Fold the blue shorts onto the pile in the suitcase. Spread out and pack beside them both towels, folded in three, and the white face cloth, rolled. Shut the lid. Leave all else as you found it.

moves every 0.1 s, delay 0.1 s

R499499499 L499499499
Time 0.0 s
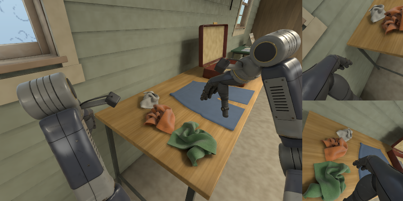C529 R557563357500600500473500596096t515488623i521606624m504606625r487607622l472604602e598576308 L454578333499600500528500404096t515512623i521394624m504394625r487393622l472396602e488592282 E484529

E491501
E469504
E436509
E403513
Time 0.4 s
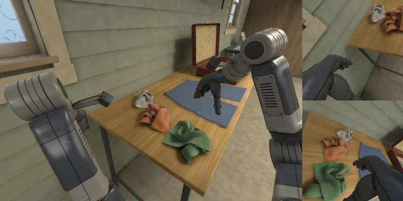C530 R547563361500600500466500594096t515488623i521606624m504606625r487607622l472604602e592576315 L446578329499600500534500406096t515512623i521394624m504394625r487393622l472396602e484592281 E480530

R500499498 L500500498 E377516
E362518
E360519
E371517
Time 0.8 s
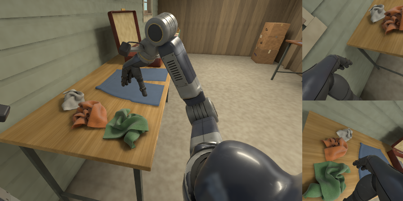C534 R474562367500600500423500564096t515488623i521606624m504606625r487607622l472604602e536575349 L403577288499600499577500436096t515512623i521394624m504394625r487393622l472396602e459590265 E450534

E395514
E429510
hold
hold
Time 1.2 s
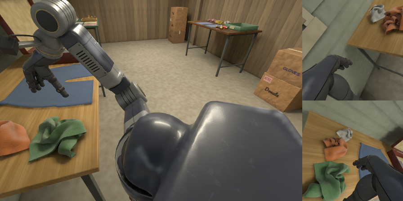C537 R418560343500600500403500526096t515488623i521606624m504606625r487607622l472604602e482573353 L387576242500600499597500475096t515512623i521394624m504394625r487393622l472396602e448589245 E425537

hold
hold
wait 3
R501498499 L500498499
R501495499e500496500 L500495499e500496500
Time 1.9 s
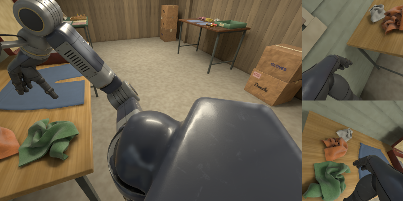C537 R415560340500600500403500523096t515488623i521606624m504606625r487607622l472604602e478573353 L387575238500600499597500478096t515512623i521394624m504394625r487393622l472396602e447589243 E423537

R501490498e500491500 L501490499e500491500
R501485498e500487500 L501486498e501487500
R501481499e500483500 L501482498e500483500
R500478499e499479500 L501478499e499479500
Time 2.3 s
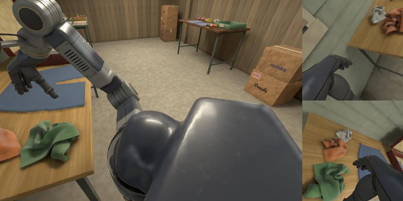C537 R415560340500600500403500523096t515488623i521606624m504606625r487607622l472604602e478573353 L386575238500600499597500478096t515512623i521394624m504394625r487393622l472396602e447589243 E423537

R500474499e498476500 L501474499e498476500
R501475498e498477500 L501475499e499476500
R501477498e499478500 L501477499e500478500
R501478499e500480500 L501479499e500480500
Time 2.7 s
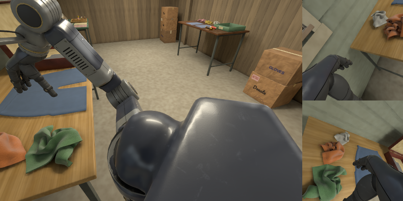C537 R415559340500600500403500523096t515488623i521606624m504606625r487607622l472604602e477572353 L386574238500600499598500478096t515512623i521394624m504394625r487393622l472396602e446588243 E423537

R501478499e500480500 L501479498e500480500
R501478499e500480500 L501479498e500479500
R501478498e500479500 L501478499e500479500
R501479498e500480500 L501480499e500480500
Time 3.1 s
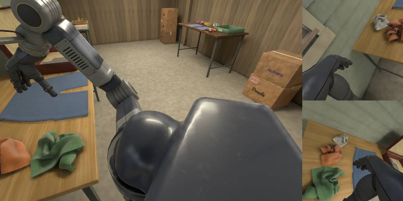C537 R415558340500600500403500523096t515488623i521606624m504606625r487607622l472604602e477570353 L387574238500600499598500478096t515512623i521394624m504394625r487393622l472396602e446586243 E423537

R501481499e500482500 L501481499e500481500
R501481499e500482500 L501481499e500482500
R501481499e500482500 L501481499e500482500
R501481498e499482500 L501481498e500482500
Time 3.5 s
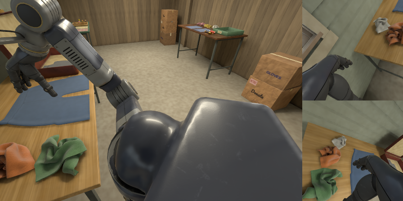C537 R415558340500600500403500523096t515488623i521606624m504606625r487607622l472604602e477570353 L387573238500600499598500478096t515512623i521394624m504394625r487393622l472396602e446586243 E423537

R501481498e499482500 L501481498e500482500
R501481498e500482500 L501482498e500482499
R501479499e500481500 L500481499e500481499
R501479499e500480500 L500479499e500480500
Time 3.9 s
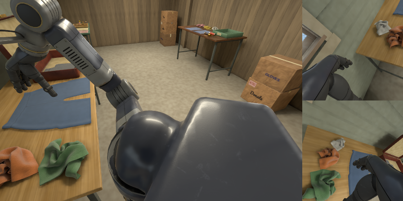C537 R415559340500600500403500523096t515488623i521606624m504606625r487607622l472604602e477572353 L387574238500600499597500478096t515512623i521394624m504394625r487393622l472396602e447587243 E423537

R501480499e500481500 L501480499e500480500
R501479498e499480500 L501479498e500480500
R501478498e499480500 L501479498e500480500
R501479498e500481500 L501480498e500481500
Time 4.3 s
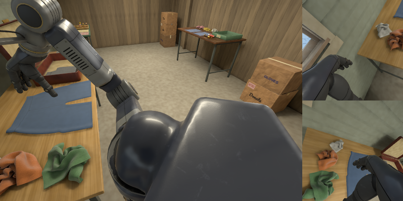C537 R415559340500600500403500523096t515488623i521606624m504606625r487607622l472604602e477572353 L386574238500600499597500478096t515512623i521394624m504394625r487393622l472396602e447587243 E423537

R501480499e500482500 L501481499e500482500
R501481499e500482500 L501481499e500482500
R501482499e500483500 L501482499e501482500
R501485498e501485500 L501485498e502485499
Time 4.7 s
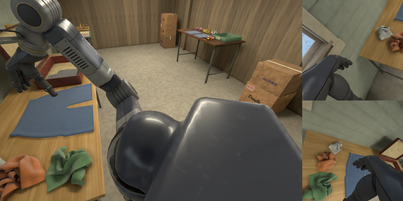C537 R415558340500600500403500523096t515488623i521606624m504606625r487607622l472604602e477572353 L386574238500600499598500478096t515512623i521394624m504394625r487393622l472396602e447587243 E423537

R501489498e501490500 L501490498e502490499
L501495498e501495499
hold
L501498499
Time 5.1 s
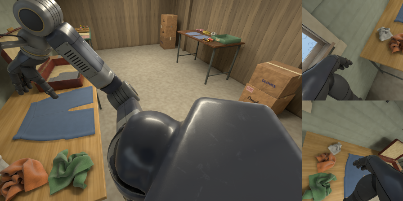C537 R415561340500600500403500523096t515488623i521606624m504606625r487607622l472604602e478573353 L387576238500600499597500478096t515512623i521394624m504394625r487393622l472396602e447589243 E423537

hold
hold
hold
R501498498 B497498503
B490494511
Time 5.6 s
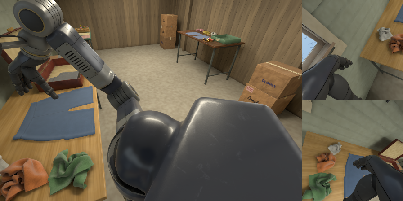C537 R415561340500600500403500523096t515488623i521606624m504606625r487607622l472604602e478573353 L387576238500600499597500478096t515512623i521394624m504394625r487393622l472396602e447589243 E423537

B481489522
B472483532
B463478541
B456474550
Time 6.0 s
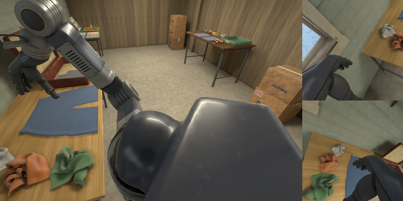C537 R416561340501600500403500523096t515488623i521606624m504606625r487607622l472604602e479573353 L388576238500600499597500478096t515512623i521394624m504394625r487393622l472396602e447589244 E423537

B452470556
L500500499 B448466561
B446465563
B445465564
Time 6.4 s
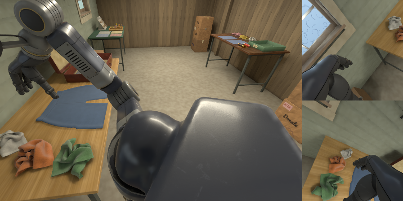C537 R415560340500600500403500523096t515488623i521606624m504606625r487607622l472604602e478573353 L387576238500600499597500478096t515512623i521394624m504394625r487393622l472396602e448589243 E423537

B446465563
B448467561
B452470556
B458474549
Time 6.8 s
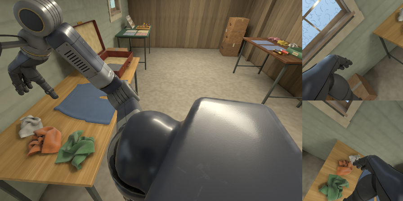C537 R414560340500600500403500523096t515488623i521606624m504606625r487607622l472604602e477573353 L386575238500600499597500478096t515512623i521394624m504394625r487393622l472396602e446589243 E423537

B465478540
B473484531
B482489521
B491495510
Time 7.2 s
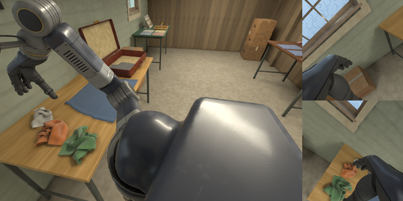C537 R414560340500600500403500523096t515488623i521606624m504606625r487607622l472604602e476573352 L386575238500600499598500478096t515512623i521394624m504394625r487393622l472396602e445589243 E423537

B498498502
B501497500
B501493500
B500489500
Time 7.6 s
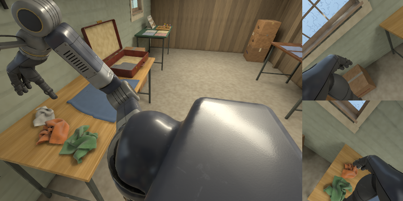C537 R414561340501600500403500523096t515488623i521606624m504606625r487607622l472604602e478573353 L386576238500600499598500478096t515512623i521394624m504394625r487393622l472396602e447589243 E423537

B500486500
B500482500
B501479500
B501476500
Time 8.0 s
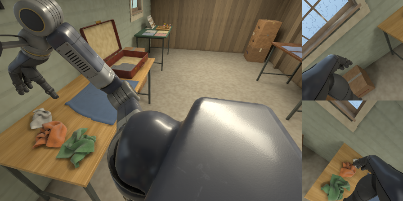C537 R415560340500600500403500523096t515488623i521606624m504606625r487607622l472604602e477573352 L387575238500600499597500478096t515512623i521394624m504394625r487393622l472396602e447589242 E423537

B501473500
B501470500
B501467500
B501464501
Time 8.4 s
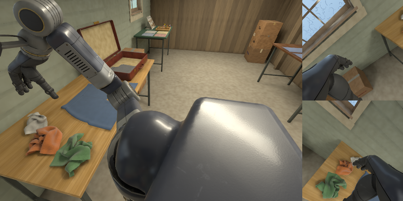C537 R415561340500600500403500523096t515488623i521606624m504606625r487607622l472604602e478573351 L387576238500600499598500478096t515512623i521394624m504394625r487393622l472396602e447589242 E423537

B502461501
B502458500
B502455500
B502453500
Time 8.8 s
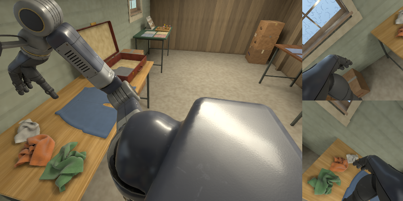C537 R415560340500600500403500523096t515488623i521606624m504606625r487607622l472604602e478573351 L387576238500600499597500478096t515512623i521394624m504394625r487393622l472396602e447589241 E423537

B502451500
B502449500
B502447501
B502445501
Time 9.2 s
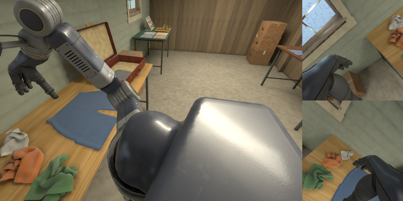C537 R415560340500600500403500523096t515488623i521606624m504606625r487607622l472604602e477573350 L387575238500600499597500478096t515512623i521394624m504394625r487393622l472396602e447589240 E423537

B502443500
B502441500
B502440501
B502439501
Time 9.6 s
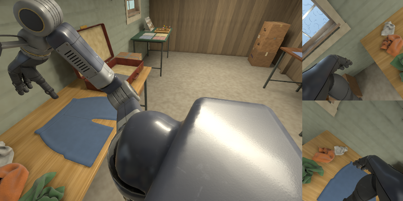C537 R415560340500600500403500523096t515488623i521606624m504606625r487607622l472604602e477573350 L387575238500600499597500478096t515512623i521394624m504394625r487393622l472396602e447589240 E423537

B502438500
B502437500
B502436501
B503436501
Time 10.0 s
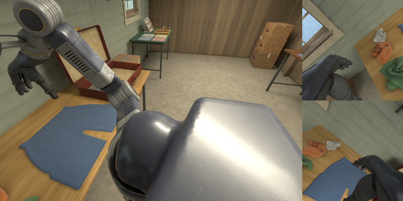C537 R415560340500600500403500523096t515488623i521606624m504606625r487607622l472604602e477573349 L387575238500600499597500478096t515512623i521394624m504394625r487393622l472396602e447589240 E423537

B503435500
B502435500
B502435501
B503436501
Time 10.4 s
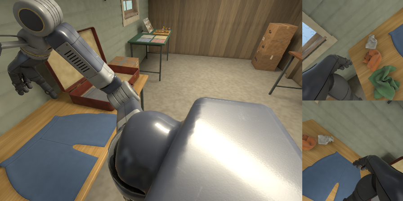C537 R415561340500600500403500523096t515488623i521606624m504606625r487607622l472604602e477573349 L387576238500600499597500478096t515512623i521394624m504394625r487393622l472396602e447589239 E423537

B503436500
B502436500
B502437501
B502438501
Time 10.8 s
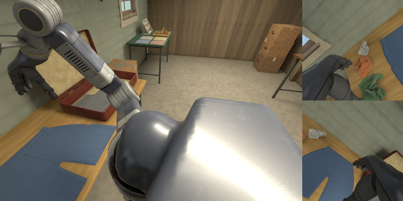C537 R415560340500600500403500523096t515488623i521606624m504606625r487607622l472604602e477573349 L387576238500600499597500478096t515512623i521394624m504394625r487393622l472396602e447589240 E423537

B502439500
B502440500
B502442500
B502443500
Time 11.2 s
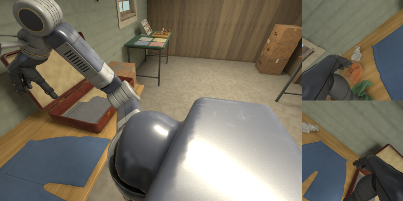C537 R415560340500600500403500523096t515488623i521606624m504606625r487607622l472604602e477573349 L387575238500600499597500478096t515512623i521394624m504394625r487393622l472396602e447589240 E423537

B502445501
B502447501
B502449500
B502451500
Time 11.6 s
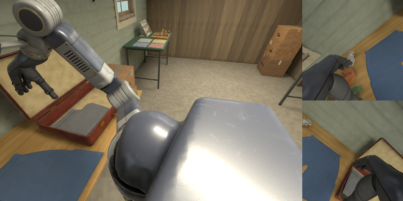C537 R415560340500600500403500523096t515488623i521606624m504606625r487607622l472604602e477573349 L387575238500600499597500478096t515512623i521394624m504394625r487393622l472396602e447589240 E423537

B502454501
B502456501
B502459500
B501462500
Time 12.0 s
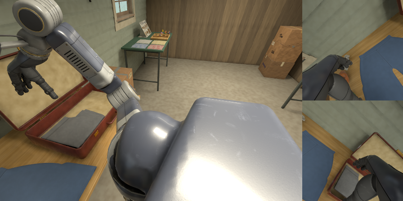C537 R415560340500600500403500523096t515488623i521606624m504606625r487607622l472604602e477573350 L387575238500600499597500478096t515512623i521394624m504394625r487393622l472396602e447589240 E423537

B501464500
B501467500
B501470500
B501473500
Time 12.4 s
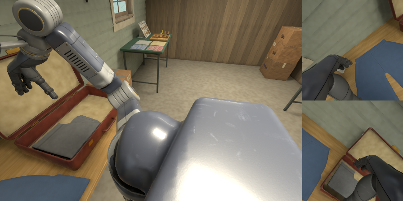C537 R415560340500600500403500523096t515488623i521606624m504606625r487607622l472604602e477573351 L387575238500600499597500478096t515512623i521394624m504394625r487393622l472396602e447589241 E423537

B501476500
B501480500
B501483501
B500487501
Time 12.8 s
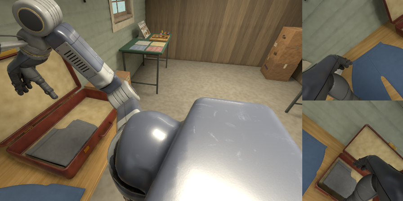C537 R414561340500600500403500523096t515488623i521606624m504606625r487607622l472604602e478573351 L386575238500600499597500478096t515512623i521394624m504394625r487393622l472396602e447589241 E423537

B500490500
B500493499
hold
hold
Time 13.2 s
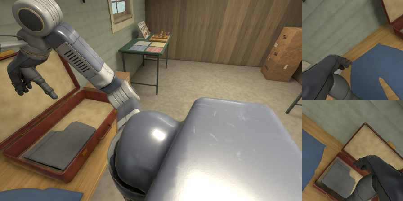C537 R415560340500600500403500523096t515488623i521606624m504606625r487607622l472604602e478573352 L387575238500600499598500478096t515512623i521394624m504394625r487393622l472396602e447589242 E423537

hold
hold
hold
hold
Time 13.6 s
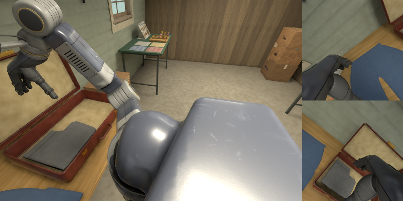C537 R415560340500600500403500523096t515488623i521606624m504606625r487607622l472604602e478573353 L387576238500600499598500478096t515512623i521394624m504394625r487393622l472396602e447589243 E423537

E503500
E518503
E546508
E580515
